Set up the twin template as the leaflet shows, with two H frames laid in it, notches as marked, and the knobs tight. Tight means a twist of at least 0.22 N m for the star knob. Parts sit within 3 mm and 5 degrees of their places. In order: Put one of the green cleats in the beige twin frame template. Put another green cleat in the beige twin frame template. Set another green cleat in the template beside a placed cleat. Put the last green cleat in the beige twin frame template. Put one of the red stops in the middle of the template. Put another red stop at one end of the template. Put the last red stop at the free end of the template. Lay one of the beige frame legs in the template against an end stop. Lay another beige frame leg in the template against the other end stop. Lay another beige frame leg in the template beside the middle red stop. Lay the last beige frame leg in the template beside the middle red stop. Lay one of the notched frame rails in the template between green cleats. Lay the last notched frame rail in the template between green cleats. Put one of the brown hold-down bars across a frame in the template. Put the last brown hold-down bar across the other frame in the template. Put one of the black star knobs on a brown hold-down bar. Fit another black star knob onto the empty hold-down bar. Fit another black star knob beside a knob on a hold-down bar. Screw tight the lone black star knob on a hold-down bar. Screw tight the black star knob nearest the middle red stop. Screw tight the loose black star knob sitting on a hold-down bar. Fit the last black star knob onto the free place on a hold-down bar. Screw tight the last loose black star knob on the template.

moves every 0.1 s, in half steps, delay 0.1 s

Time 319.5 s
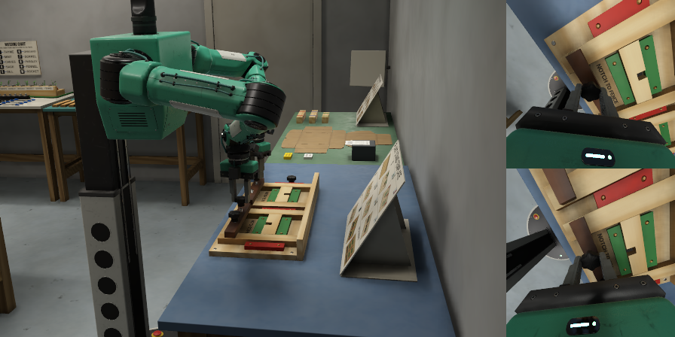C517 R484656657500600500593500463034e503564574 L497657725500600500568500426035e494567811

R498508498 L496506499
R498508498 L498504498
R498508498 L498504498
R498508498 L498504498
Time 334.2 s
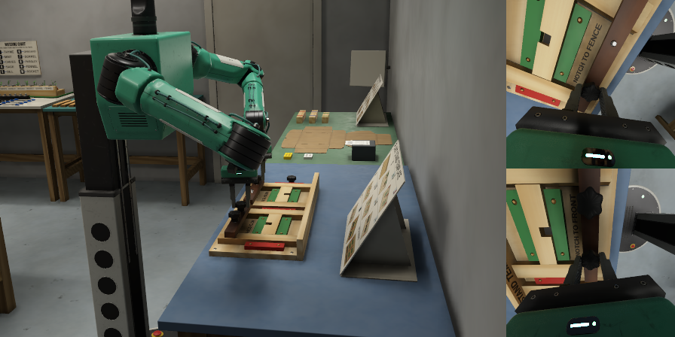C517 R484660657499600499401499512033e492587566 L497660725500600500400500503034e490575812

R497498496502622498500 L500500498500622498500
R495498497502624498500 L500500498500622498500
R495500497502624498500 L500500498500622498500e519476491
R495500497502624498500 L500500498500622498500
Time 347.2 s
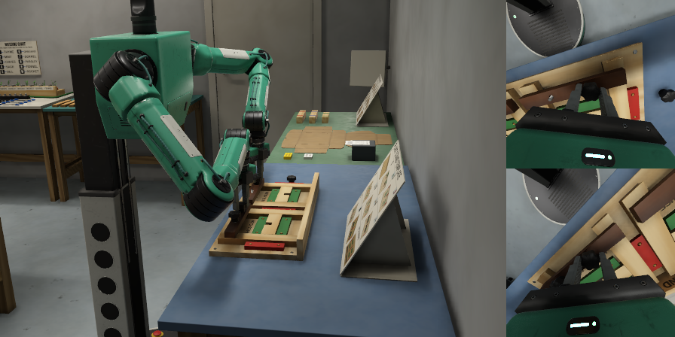C517 R484660657500600500568500573034e469618566 L497661725500600501561499579034e499563807

L500500498498500500500
hold
R498498498 L498498498500500500500
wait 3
R497500496500498500514 L498498498500496500514
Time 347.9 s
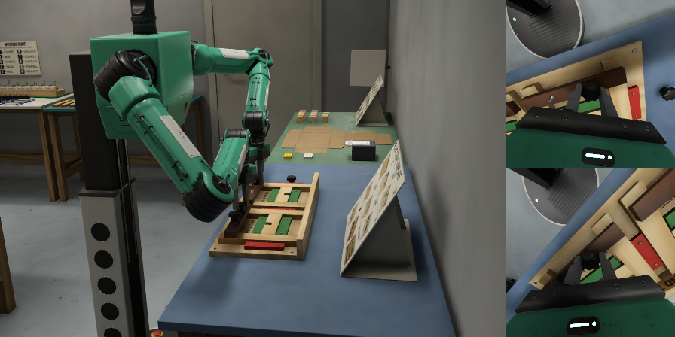C517 R484660657500600500569500572034e469618566 L497661725500600501562499578034e499563807

R495500497500488500512 L500498498498486500512
R495500497500452500500 L500500498498450500500
R498498498500416500500 L498500498500410500500
R500498498500396500500 L496498499500390500500
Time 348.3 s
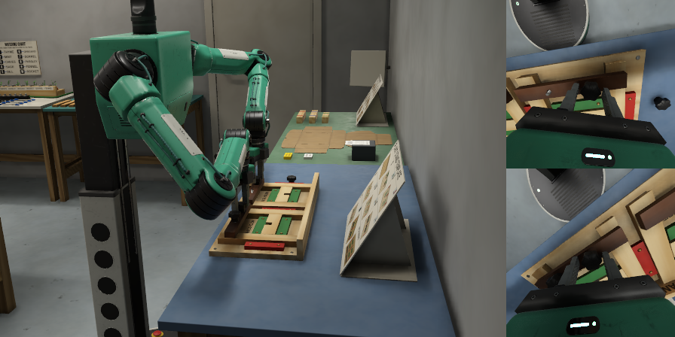C517 R484660656500600500550500586046e470616565 L497661725500600500541500591046e498564808

R498498498500390500500 L498498498500384500500
R498498498500392500500 L498498498500384500500e487520506
R498498500500392500500 L498498498500386500500
R498498500500390500500e542444500 L498498498500384500500
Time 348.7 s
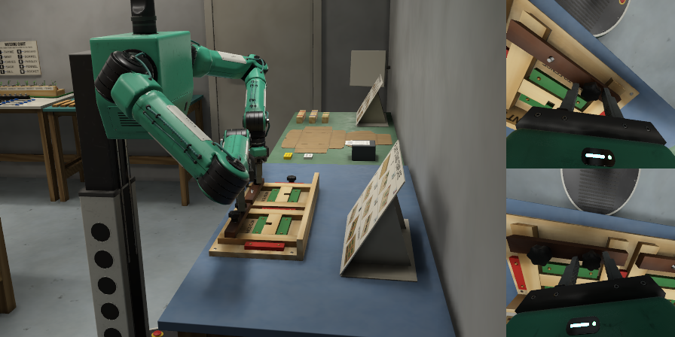C517 R484660656500600500474500597046e479606564 L497661725500600500460500591046e494569810

R498498498500390500500 L498498498500384500500
R498498498500392500500 L498498498500386500500
R498498498500390500500 L498498498500386500500e488516504
R498498498500390500500 L498498498500384500500
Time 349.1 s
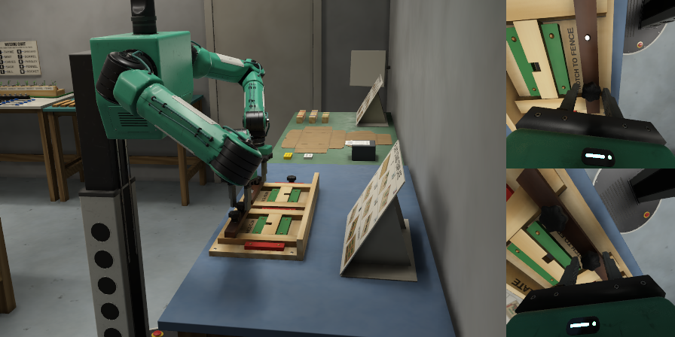C517 R484660656500600500413500549046e487595564 L497661725500600500405500531046e491574812

R498498498500400500476 L498498498500384500500
R498498500500438500500 L498500498500386500500
R496498501500482500500 L498500498500394500476e491514505
R496498501500526500500 L496498501500434500500
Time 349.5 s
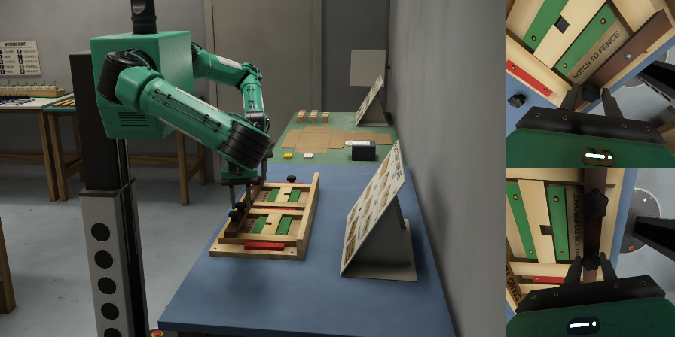C517 R484660656500600500400500493034e492586566 L497661725500600500413500450044e488577813

R496498501500558500500e487522496 L498498500500482500500
R496498501500574500500 L498498498500538500500
R496498499500576500500 L498498498500578500500
R498498498500570500500 L498498500500596500500
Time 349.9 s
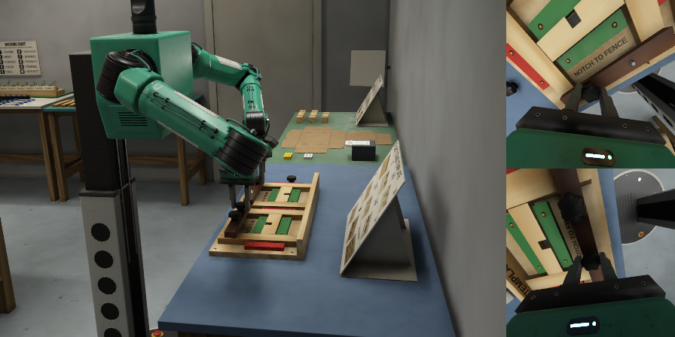C517 R484660656500600500405500533034e490590565 L497661725500600500414500450034e487578813

R498498498502566500500 L498498500500598500500e516480496
R498498498502564500500 L498498500500600500500
R498498498502562500500 L498498500500598500500
R498498498502562500500 L498498500500584500500
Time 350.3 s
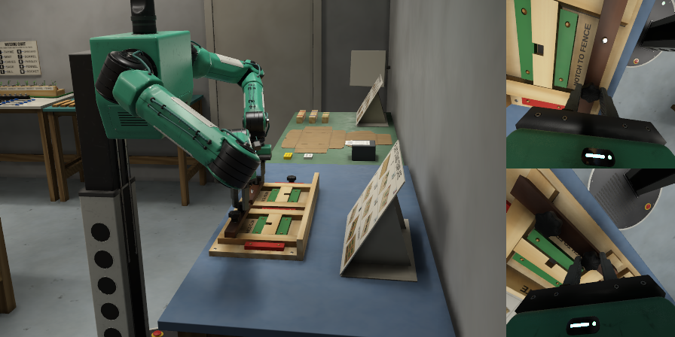C517 R484660656500600500430501572034e486597564 L497661725500600500402500519034e490575812

R498498498502564500500 L500498500500570500500
R498498498502564500500e481524497 L500498500500564498500
R500498498502562500500 L500498500500562498500e512484496
R500498498502562500500 L500498500500562498500
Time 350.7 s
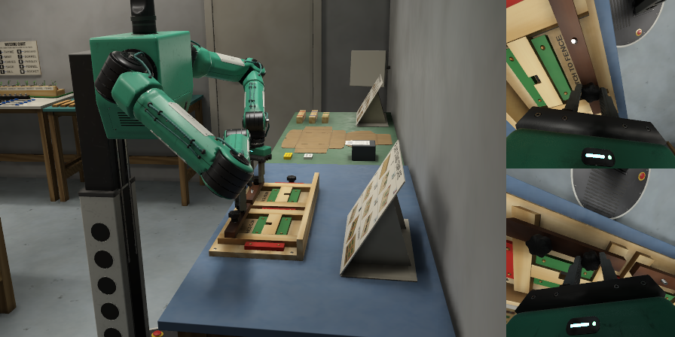C517 R484660657500600499469501595034e481603564 L496661725500600500424500565034e492573811

R499498496502562500500 L500498500500562498500
R499498496502564500500 L502498500500562498500
R499498496502560500500 L502498500500560498500
R499498496502546500500 L502498500500548498500
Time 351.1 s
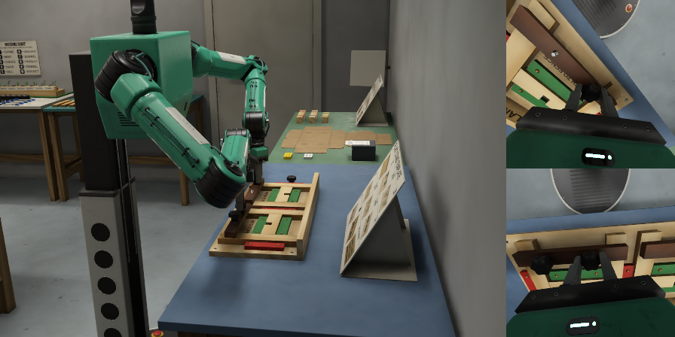C517 R484660657500600499512501599034e477609565 L496661725500600500458500591034e494570810

R499498496502532498500 L502498500500532498500
R498498498500490500500 L498498498500490500500
hold
hold
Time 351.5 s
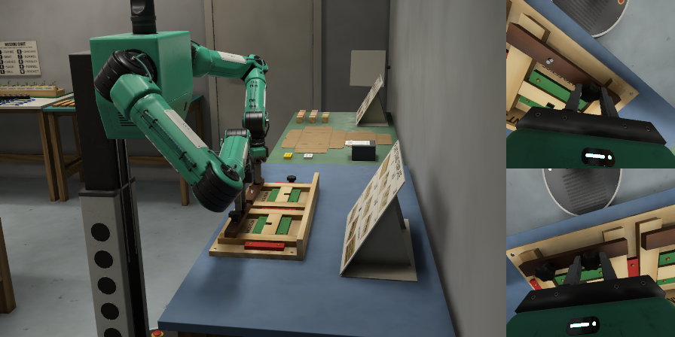C517 R484660657500600499521501598034e475612565 L496661725500600500468500595034e494569810

hold
hold
R500498498500532500500 L498498498500502500500
R500500498500562500500 L498498498500508500500
R500500498500552498500
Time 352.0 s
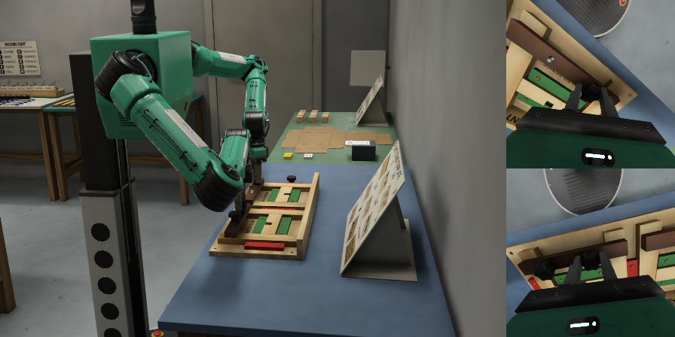C517 R484660657499600499528501596034e474612565 L496661725500600500467500594034e494570810

hold
R499498496500508500500
hold
hold
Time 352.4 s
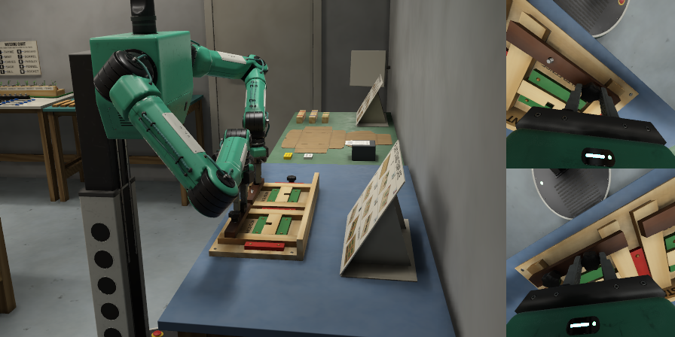C517 R484660657499600499547501588034e472615566 L496661725499600500469500595034e494570810

hold
hold
R499500496500514498500 L498498498500514500500
R500500498500524498500 L498498498500524500500
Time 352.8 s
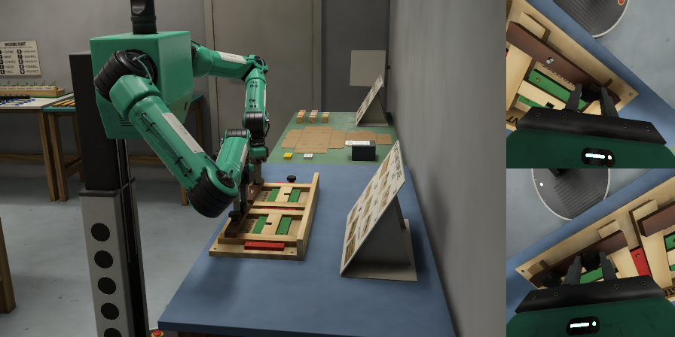C517 R484660657499600500548501587034e471615566 L496661725499600500470499595034e494570810

R499500496500522498500 L498498498500520500500
hold
hold
R499498496498506500514 L498498498500504500514
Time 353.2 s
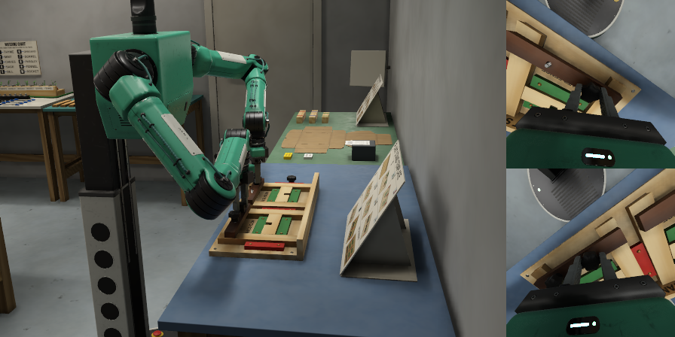C517 R484660657500600500556501583034e470617566 L496661725499600500479500598034e495569810

R499498496498506500513 L498498498500504498513
R498498498500504500500
hold
L498496498
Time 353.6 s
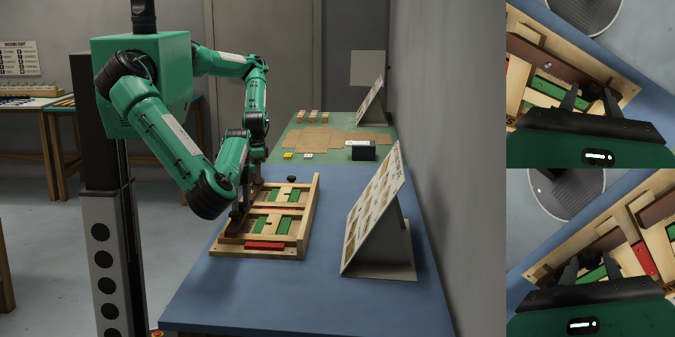C517 R484660657499600499558501581047e470617566 L496661725500600500481500598047e495569810

hold
R498496498 L498492498
R498490498 L498486498
R498486498 L498480498
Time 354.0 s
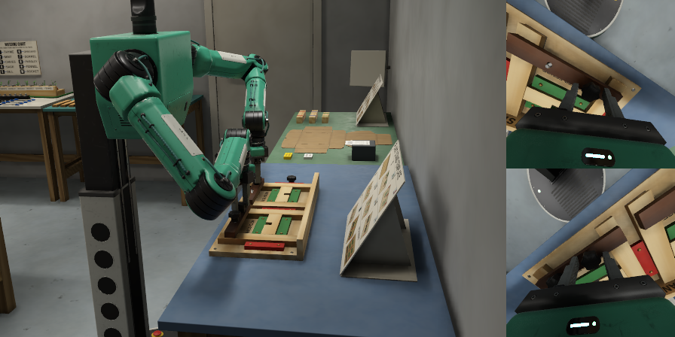C517 R484660657499600499558501581047e470617566 L496660725500600500481500598047e494569810

R498482498500498500500 L500476500
R498478498500494500500 L500474502500494500505
R497476496500480500500 L505476509500476502500
R497478492500460500500 L513478518500458500500
